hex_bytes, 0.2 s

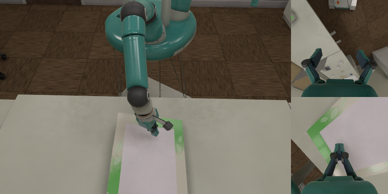R 38 801 512, 26 97 4, -55 18 -82, 0. L 455 467 926, 0 100 0, 56 0 83, 96. Camera 920, 0 75 66, 100 0 0

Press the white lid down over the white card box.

A677CE9186206EF486FFF800800800800800800000
